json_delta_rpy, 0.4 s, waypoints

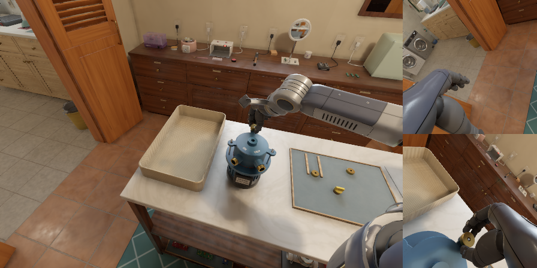R 533 -290 205, 0 0 -100, 99 -15 0, 19, tips 13 29 124, 24 64 126, 6 63 126, -10 42 57, -22 42 51. L 378 441 308, 0 0 -100, -94 -35 -1, 96, tips 15 12 123, 21 -106 124, 4 -106 125, -13 -107 122, -28 -104 102. Base. Head -12 45. Camera 96 -1 646, 70 -15 -70, -21 -98 1

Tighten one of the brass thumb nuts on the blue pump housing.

{"right": {"position": {"x": 1.0, "y": 0.4, "z": 0.0}, "rotation": {"roll": -0.2, "pitch": 0.3, "yaw": -47.1}, "grip": 0.05, "thumb": {"thumb_x": 4.2, "thumb_y": 13.5, "thumb_z": -3.0}, "index": {"index_x": -1.2, "index_y": -7.3, "index_z": -2.0}, "middle": {"middle_x": 0.0, "middle_y": -6.2, "middle_z": -2.2}, "ring": {"ring_x": -0.3, "ring_y": 0.0, "ring_z": 0.1}, "little": {"little_x": 0.2, "little_y": 0.6, "little_z": -0.7}}, "left": {"position": {"x": 0.1, "y": 0.6, "z": -0.4}, "rotation": {"roll": -0.1, "pitch": 0.0, "yaw": 0.0}}, "base": {"forward": 0.0, "left": 0.1, "turn_left": 0.0}}
